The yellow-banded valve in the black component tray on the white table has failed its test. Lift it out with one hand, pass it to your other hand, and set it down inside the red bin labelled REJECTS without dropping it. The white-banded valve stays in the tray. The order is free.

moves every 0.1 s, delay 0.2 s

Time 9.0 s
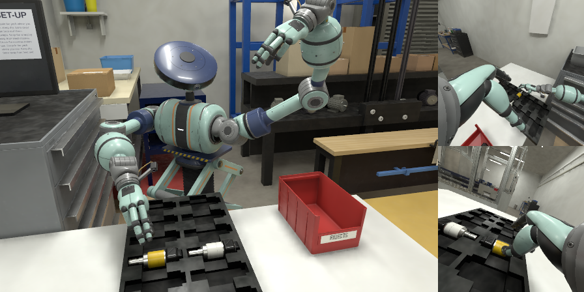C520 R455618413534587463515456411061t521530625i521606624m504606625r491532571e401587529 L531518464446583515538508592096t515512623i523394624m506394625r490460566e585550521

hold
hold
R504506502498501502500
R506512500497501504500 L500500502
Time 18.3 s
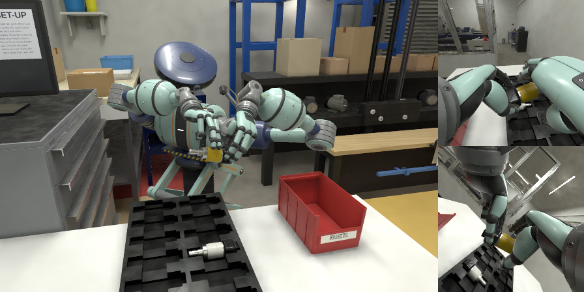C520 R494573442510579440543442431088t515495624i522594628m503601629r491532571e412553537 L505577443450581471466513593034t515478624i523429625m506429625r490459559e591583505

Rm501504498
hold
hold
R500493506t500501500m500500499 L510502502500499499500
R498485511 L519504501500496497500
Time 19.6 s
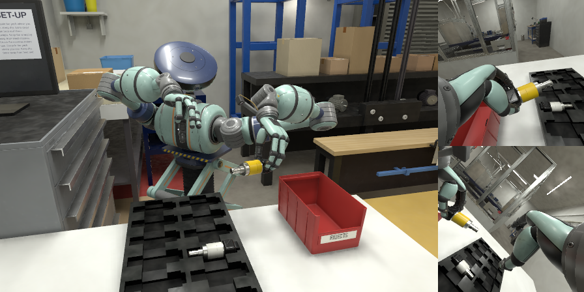C520 R478562444510579440543442431090t514501624i522605624m504606625r491532571e400546545 L536585442477591466447518583034t515478624i523429625m506429625r490458556e599571532

L551512501502487489500
L550512500502487488500
L549512499503488489500
R501499502 L546511499502489490500
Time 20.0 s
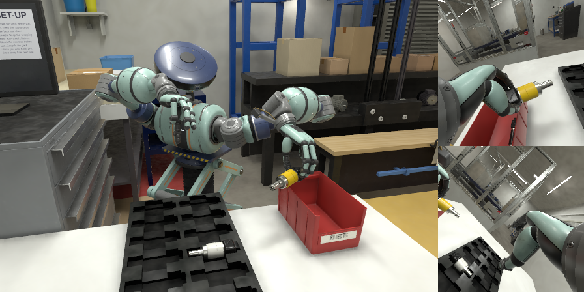C520 R477562444510579440543442431090t514501624i522605624m504606625r491532571e399546545 L559591441499594466436525572034t515478624i523429625m507429625r490458556e599567541

L536509500501491492500
L524506501501493494500
L513501501
hold
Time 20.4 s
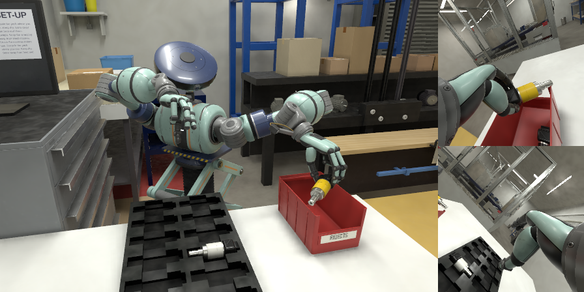C520 R477562444510579440543442431090t514501624i522605624m504606625r491532571e399546545 L577596441517594471429533563034t515478624i523429625m507429625r490458556e598564544

hold
hold
hold
L500499501
L500498501
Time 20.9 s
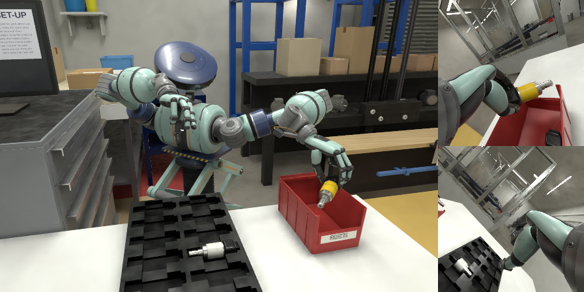C520 R477562444510579440543442431090t514501624i522605624m504606625r491532571e400546545 L579596441518594471429533562034t515478624i523429625m507429625r490458556e598564544

L500498501
hold
hold
L501506501
L500515502
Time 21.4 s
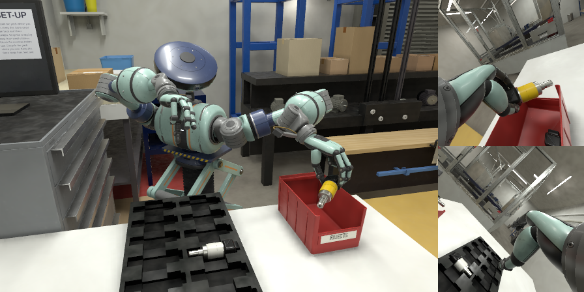C520 R477562444510579440543442431090t514501624i522605624m504606625r491532571e400546545 L578596441518594471429533562034t515478624i523429625m507429625r490458556e598564544

L500527502500499500500
L500536502
L499542502500499501500
L499543503
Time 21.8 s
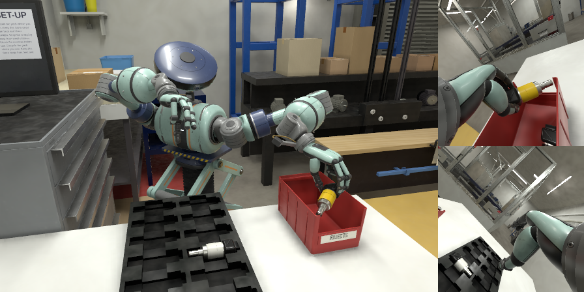C520 R477562444510579440543442431090t514501624i522605624m504606625r491532571e400546545 L578607441519594471428533562034t515478624i523429625m507429625r490458556e598565543

L500539502
L500532502t504461485r500499500
L501521501
L501514501
